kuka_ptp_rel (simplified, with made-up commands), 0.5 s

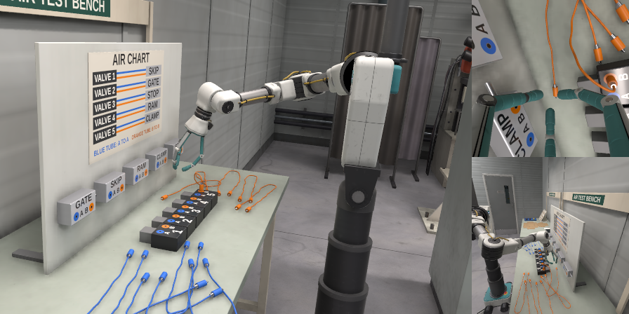R joints 66 60 -82 111 59 -67 -78, 626 -292 125, 35 6 -93, -65 73 -20, 26, tips 0 -20 200, 17 10 199, -17 9 200. Torso joints 485. Base. Camera 81 1217 607, 21 -94 -26, -97 -24 7

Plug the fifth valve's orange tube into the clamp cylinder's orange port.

PTP_REL {A1 -1.63, A2 0.07, A3 2.15, A4 -2.64, A5 3.77, A6 3.23, A7 5.19}
